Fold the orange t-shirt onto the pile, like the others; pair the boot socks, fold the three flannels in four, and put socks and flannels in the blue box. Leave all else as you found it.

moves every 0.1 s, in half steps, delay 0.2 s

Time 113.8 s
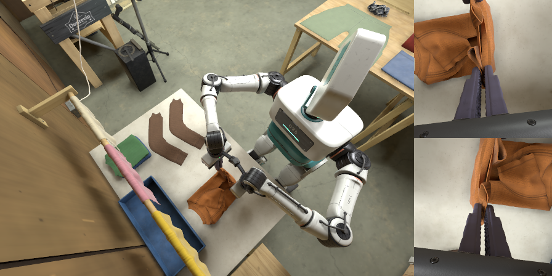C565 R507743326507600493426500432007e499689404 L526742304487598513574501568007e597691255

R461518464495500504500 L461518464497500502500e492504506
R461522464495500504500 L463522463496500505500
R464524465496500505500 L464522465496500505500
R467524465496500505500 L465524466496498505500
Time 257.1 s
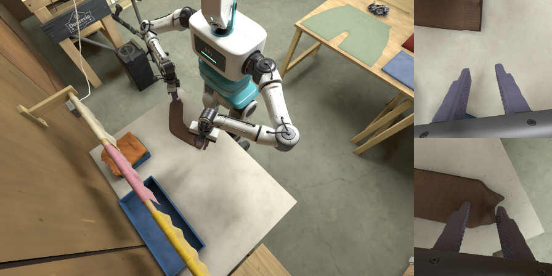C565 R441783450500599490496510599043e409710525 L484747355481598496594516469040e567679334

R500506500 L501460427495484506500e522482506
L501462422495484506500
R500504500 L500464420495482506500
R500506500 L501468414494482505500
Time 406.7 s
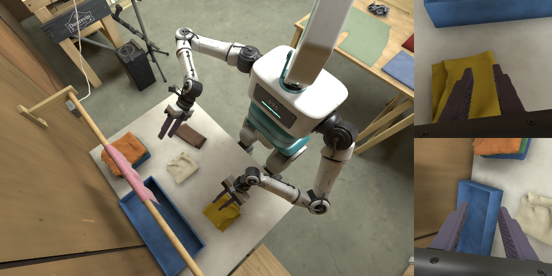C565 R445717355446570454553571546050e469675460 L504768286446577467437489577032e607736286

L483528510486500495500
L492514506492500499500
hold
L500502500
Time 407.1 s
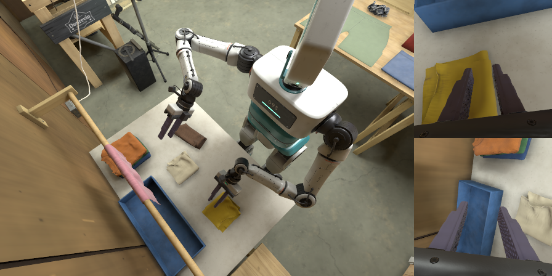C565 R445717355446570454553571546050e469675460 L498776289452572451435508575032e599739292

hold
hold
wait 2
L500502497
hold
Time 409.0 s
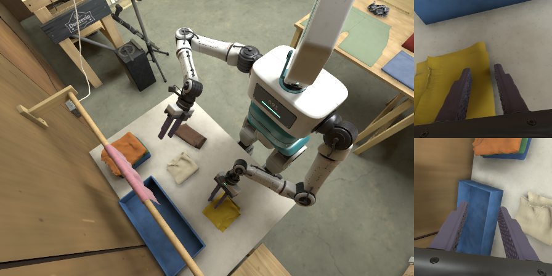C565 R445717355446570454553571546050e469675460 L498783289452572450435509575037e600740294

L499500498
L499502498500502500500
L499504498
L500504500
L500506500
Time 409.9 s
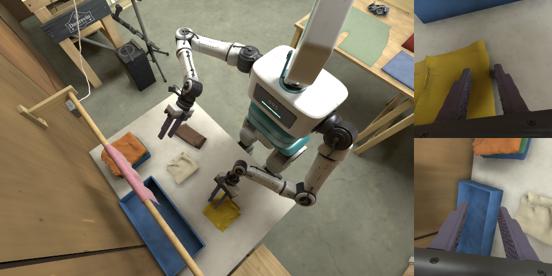C565 R445717355446570454553571546050e469675460 L498785289451572450435509576037e600740293

L500506500
L500508500
L500510500
L500500500
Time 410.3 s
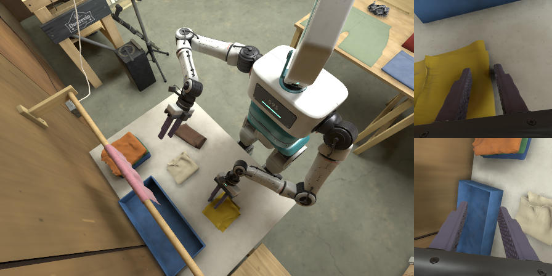C565 R445717355446570454553571546050e469674460 L498785289451572450435508576037e600740294

hold
hold
hold
hold
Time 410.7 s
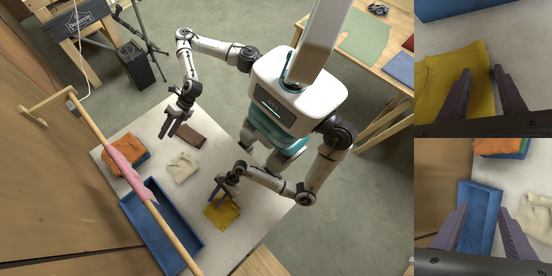C565 R445717355446570454553571546050e469675460 L498785289451572450435509576037e600741294

hold
L502502499500498500496
L503504498500498500491
L504504495
L504504495499500498495
hold
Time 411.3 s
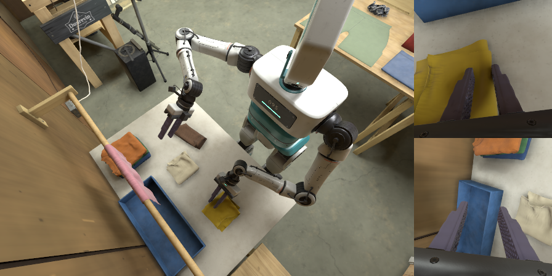C565 R445717355446570454553571546050e469674460 L498785289451572450435509575028e600741294

L503504498500500500495
L505504496
L505504496502500499494
L504506495
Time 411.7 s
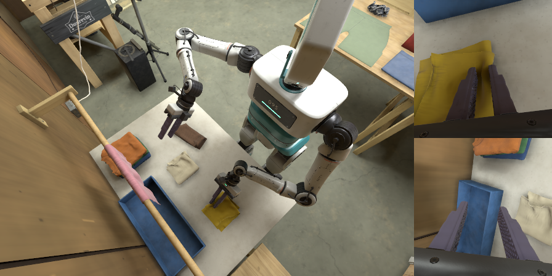C565 R445717355446570454553571546050e469675460 L499785288451571449435509575020e601741294

L504506495502500499495
L505506494
L506506495500500500496
L506506495
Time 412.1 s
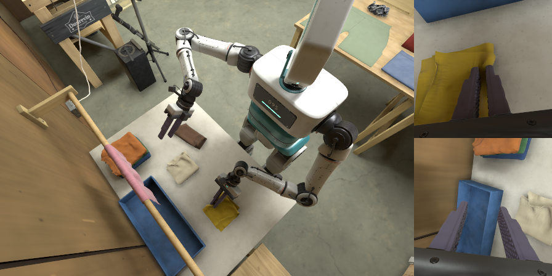C565 R445717355446570454553571546050e469675460 L499785288451571450435509575011e602740293

L506508495500500497495
L506508495500500497495
L508508494
hold
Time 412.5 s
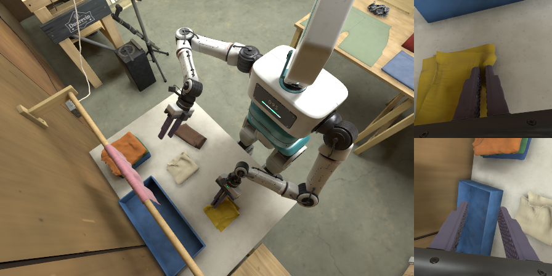C565 R445717355446570454553571546050e469675460 L500785287451571450435509576009e602740293

hold
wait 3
L503500498
L505492496
L505476494
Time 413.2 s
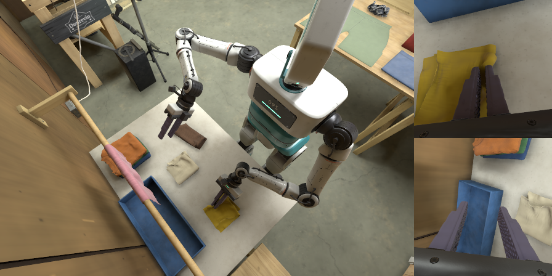C565 R445717355446570454553571546050e469675460 L500785287451571450435509576009e603740292

L506458491
L509452488
L509454486503498500500
L508454484e503484478
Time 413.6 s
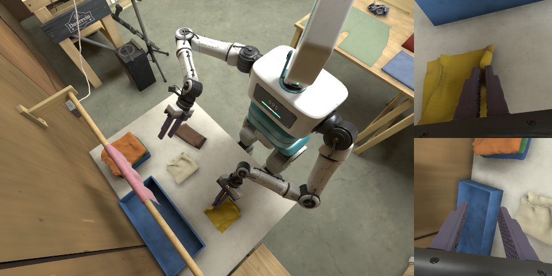C565 R445717355446570454553571546050e469675460 L501781286451572450435509576009e603739291

L511454484503500500500
L508454484501500502500
L505456486501500502500
L501456492501498502500
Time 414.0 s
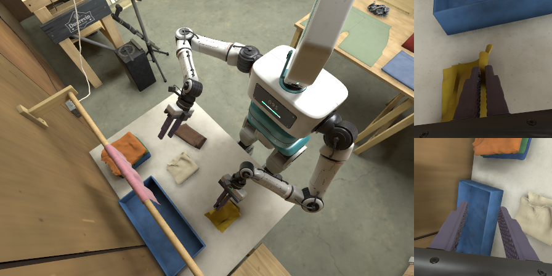C565 R445717355446570454553571546050e469674460 L504769282451572451435507576009e604736286

L498454494504498502500
L494452495
L491454494501500502500
L491454494501500502500
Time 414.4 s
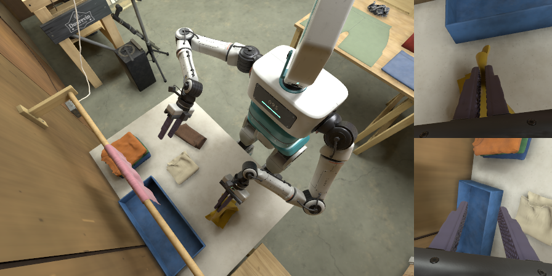C565 R445717355446570454553571546050e469674460 L504761280451572452434505575009e603734284

L491456492501500502500
L488454491502500503500e479480486
L487456492
L487458492501500502500
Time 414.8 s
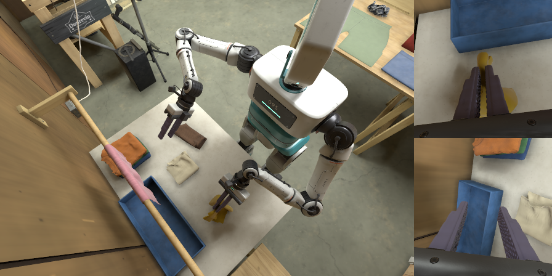C565 R445717355446570454553571546050e469674460 L502749279450572453434503575009e599731282

L487464492501500502500
L491476494501500502500
L495486496
hold
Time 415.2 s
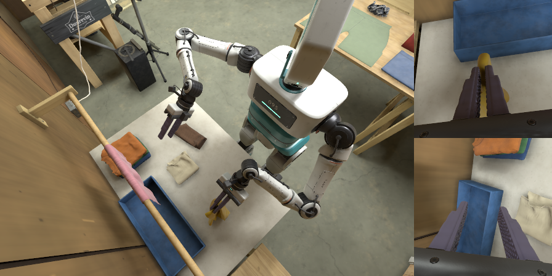C565 R445717355446570454553571546050e469675460 L499740277448572454434501575009e594727280

hold
L500498500
hold
L500500500
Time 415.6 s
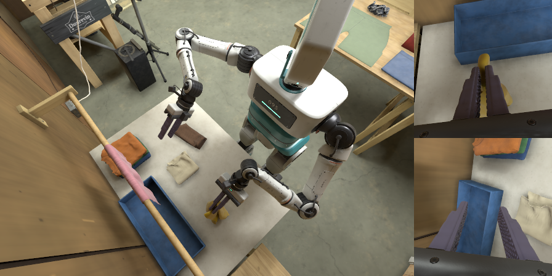C565 R445717355446570454553571546050e469675460 L499738276448572454434501575009e593727280

hold
hold
hold
hold
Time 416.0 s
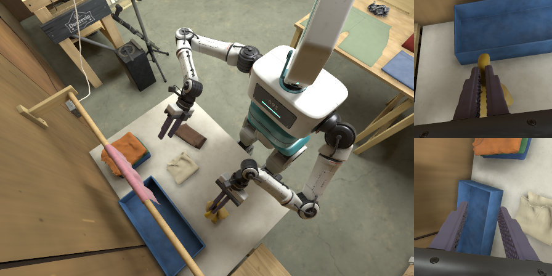C565 R445717355446570454553571546050e469675460 L499738276448572454434501575009e593727280

hold
hold
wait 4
L505496496
L511494492
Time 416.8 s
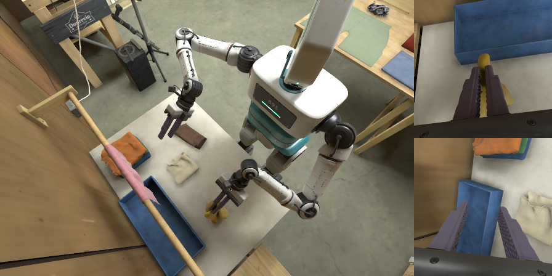C565 R445717355446570454553571546050e469675460 L499738276448572454434501575009e593727280

L520490483
L528488477
L531488475501500502500
L531492475
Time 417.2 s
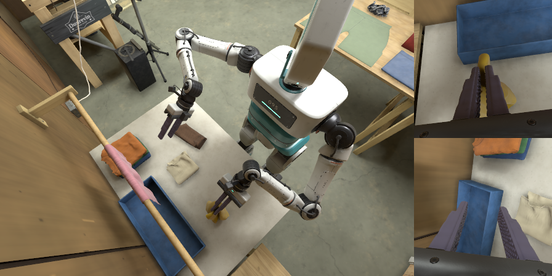C565 R445717355446570454553571546050e469675460 L500737275448572454434501575009e595726279

L532496473
L534500472
L537504470
L538506467
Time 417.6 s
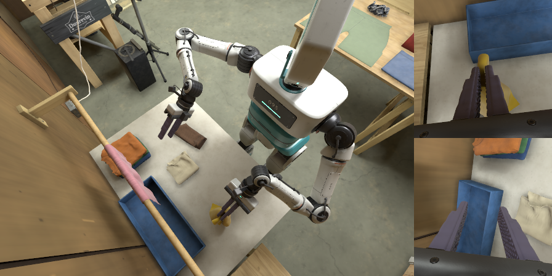C565 R445717355446570454553571546050e469675460 L508735269448572455434500575009e603725276

L538510467
L533512471
L526512478
L518514487499500498500
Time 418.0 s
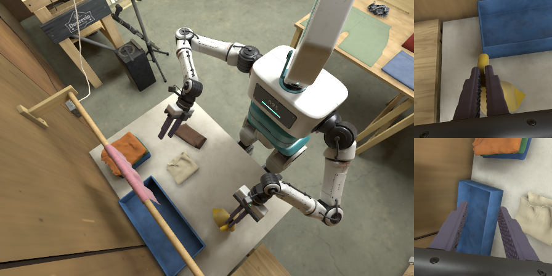C565 R445717355446570454553571546050e469675460 L516736262448572455434500575009e614724273

L506524498498500497500
L498530507494500495500e500504503
L491538514492500493500
L488542517492500493500
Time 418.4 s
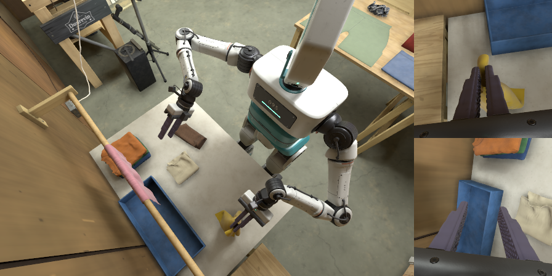C565 R445717355446570454553571546050e469675460 L520739259448572454435501576009e621724273

L486540518494500495500
L486536518494500495500
L486534521495502496500
L486532521495500496500
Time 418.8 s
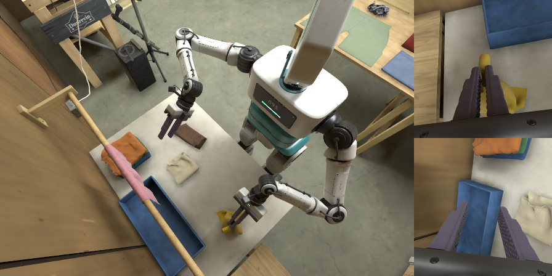C565 R445717355446570454553571546050e469674460 L518748262451572451435508575009e618727276

L484532522495500496500
L482530523494500495500
L481530524494500495500
L481528524495500496500
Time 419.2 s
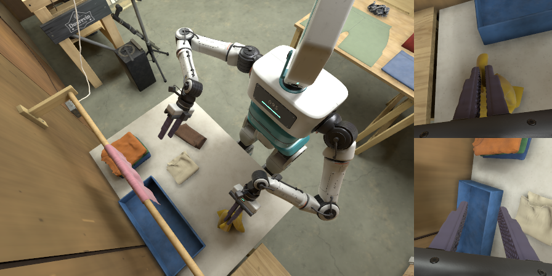C565 R445717355446570454553571546050e469674460 L514756267454571447435514575009e613731279

L481528524496500495500
L481528524495500494500
L481528524494500495500
L481528524494500495500
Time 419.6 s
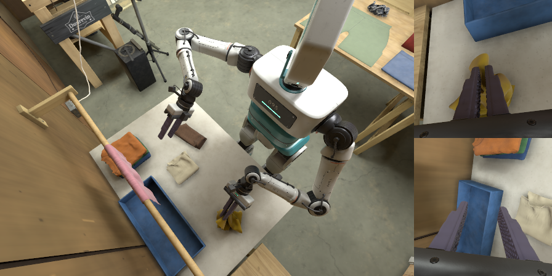C565 R445717355446570454553571546050e469674460 L511762271456571444436519574009e607734284

L481528524494500495500
L479526526492502493500
L480526527492502493500
L480524527494500495500
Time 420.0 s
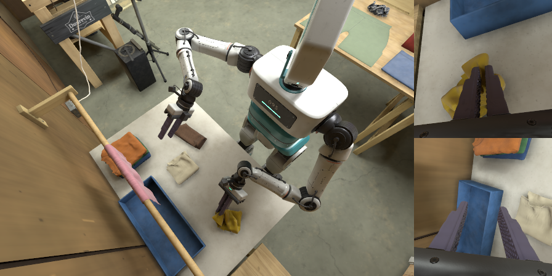C565 R445717355446570454553571546050e469674460 L506769277460570441437526573009e601737289

L478522527494500495500e466502521
L476522528494500495500
L477520530494500495500
L479518528492500493500
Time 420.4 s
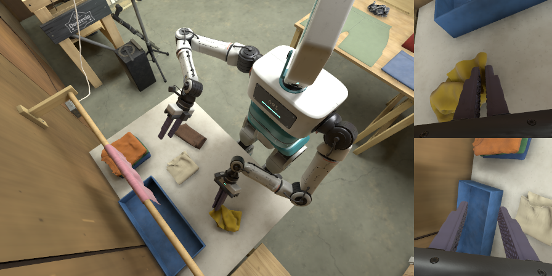C565 R445717355446570454553571546050e469674460 L501774283463568437438533572009e594738294

L479516526494500495500
L482512523495500496500
L488508517496500495500
L492504509
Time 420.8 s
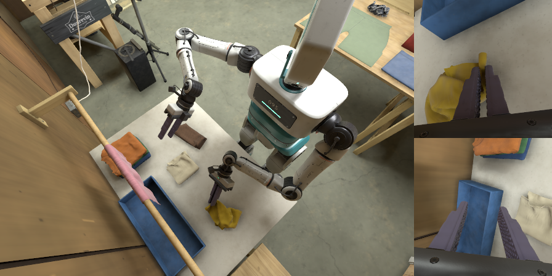C565 R445717355446570454553571546050e469674460 L496778289466566433440539569009e586739300

L496502505
L498502501
hold
L500500500
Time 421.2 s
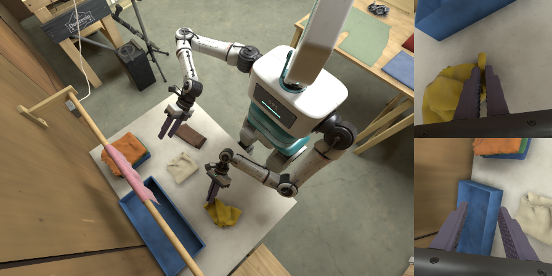C565 R445717355446570454553571546050e469674460 L494779292468566432441542569009e583739303

hold
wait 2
L502490499501500502500
L505478496508500504500
L510458493515500506500
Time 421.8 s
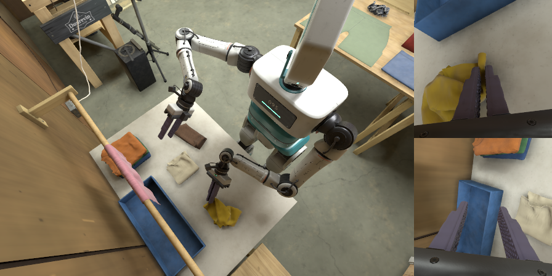C565 R445717355446570454553571546050e469674460 L494780292468566432441542569009e583739303

L513440490520498510500
L514432489523496510500e515490469
L514432492523496510500e509488471
L514432495521498504500
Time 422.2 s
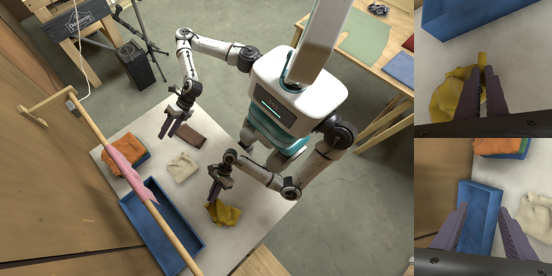C565 R445717355446570454553571546050e469674460 L496771291464571439439531572009e586739299

L516432498517498500500
L517432500516498498500
L518434501515498496500
L515440504513498498500e475468476
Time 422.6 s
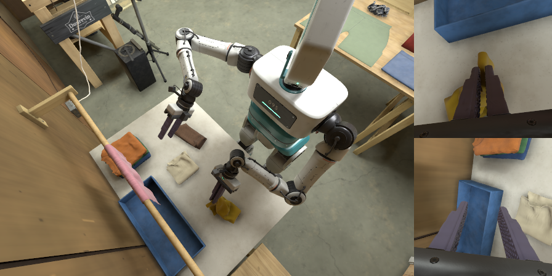C565 R445717355446570454553571546050e469675460 L499756289462578450436517575009e586736294

L512448506513498498500e482424426
L514450502513498498500e489402408
L516446505515498496500e490400423
L514440512514500495500e486402441
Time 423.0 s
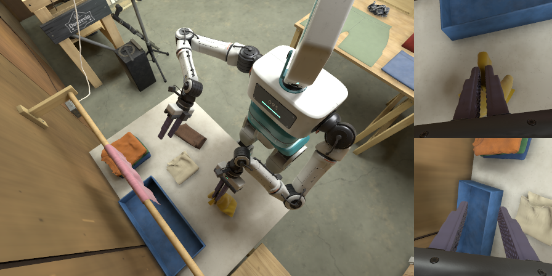C565 R445717355446570454553571546050e469674460 L503742290463583458436510576009e582727286

L512436516512500493500e482404456
L508436521512498493500e481408467
L503436528512498493500e476414481
L500438530511500494500e476422491
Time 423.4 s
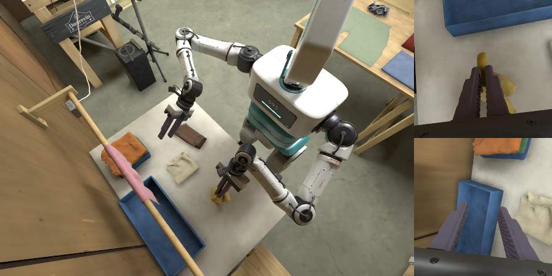C565 R445717355446570454553571546050e469674460 L506731292465587465435505576009e579705272

L500446530509500496500e477436500
L499456528509500496500e483444500
L497470520e488460501
L498482511503500498500e492478503
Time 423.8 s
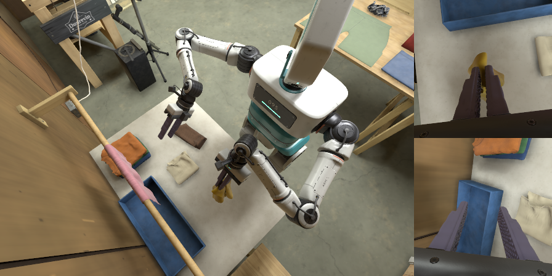C565 R445717355446570454553571546050e469674460 L506716299470591472435501576009e574688270

Le499490498
hold
hold
hold
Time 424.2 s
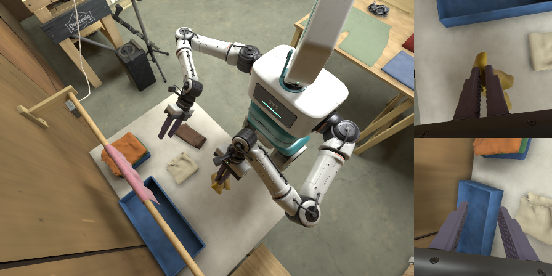C565 R445717355446570454553571546050e469675460 L506711302472593475435500576009e572682270

hold
hold
hold
hold
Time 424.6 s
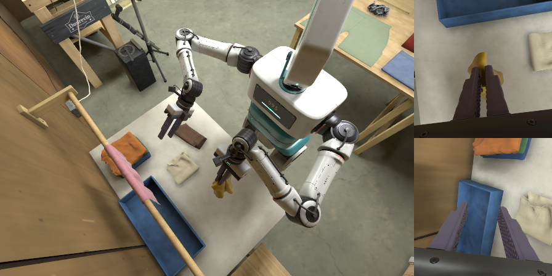C565 R445717355446570454553571546050e469675460 L506711302472593475435500576009e572682270

hold
hold
hold
hold
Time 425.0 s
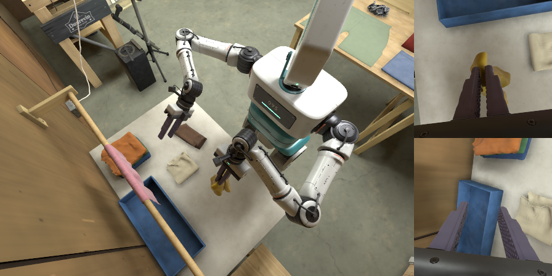C565 R445717355446570454553571546050e469675460 L506711301472593475435500576009e572682270

hold
hold
hold
hold
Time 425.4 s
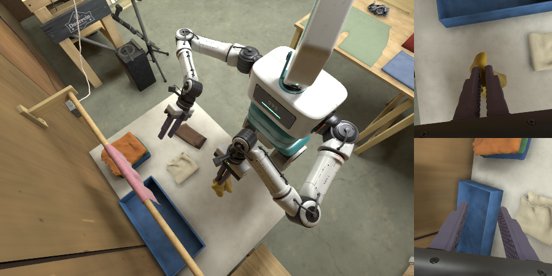C565 R445717355446570454553571546050e469675460 L506711301472593475435500576009e572682270

hold
hold
hold
hold
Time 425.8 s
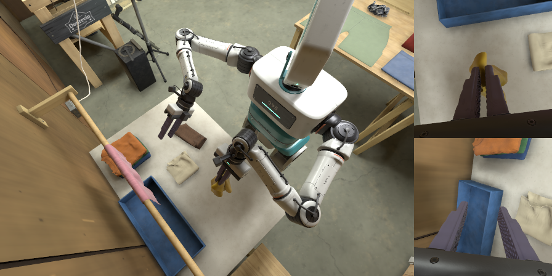C565 R445717355446570454553571546050e469675460 L506711301472593475435500576009e572682270

hold
hold
hold
hold
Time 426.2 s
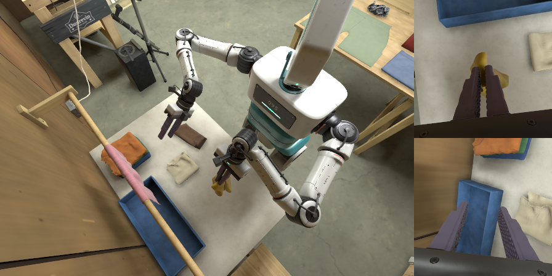C565 R445717355446570454553571546050e469675460 L506711301472593475435500576009e572682270

hold
hold
hold
hold
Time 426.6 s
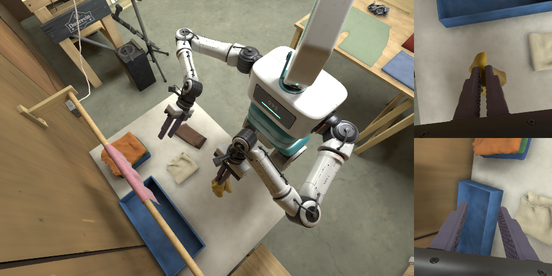C565 R445717355446570454553571546050e469675460 L506711301472593475435500576009e572682270

hold
hold
hold
hold
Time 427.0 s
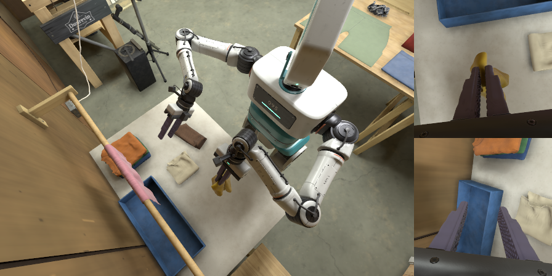C565 R445717355446570454553571546050e469675460 L506711301472593475435500576009e572682270

hold
hold
hold
hold
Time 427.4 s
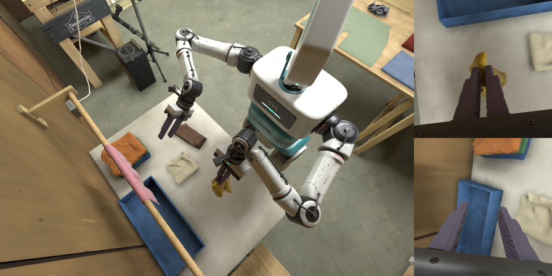C565 R445717355446570454553571546050e469675460 L506711301472593475435500576009e572682270

hold
hold
hold
hold
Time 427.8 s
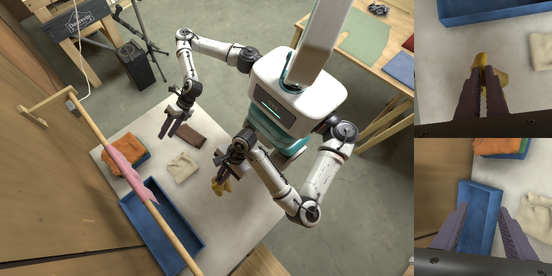C565 R445717355446570454553571546050e469675460 L506711301472593475435500576009e572682270

hold
hold
hold
hold
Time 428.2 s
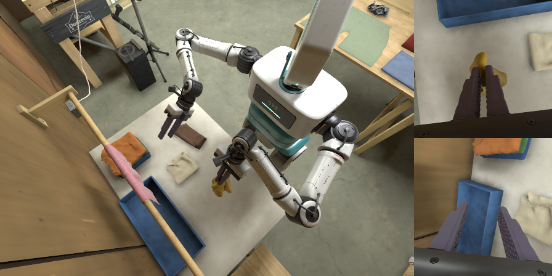C565 R445717355446570454553571546050e469675460 L506711301472593475435500576009e572682270

hold
hold
L500498500500502500500
R502502499498500497500 L499498498499504498500
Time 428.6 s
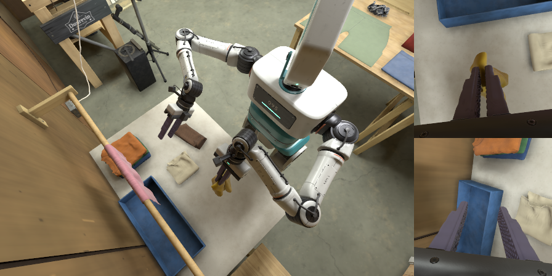C565 R445717355446570454553571546050e469675460 L506711301472593475435500576009e572682270

R506506498495498494500 L499500498496508498500e503482498
R510510497492496486500 L499500498494516495500
R516516495488494481500 L498498497492524493500
R517518492486494478500e508508517 L498500494491528494500e519458488
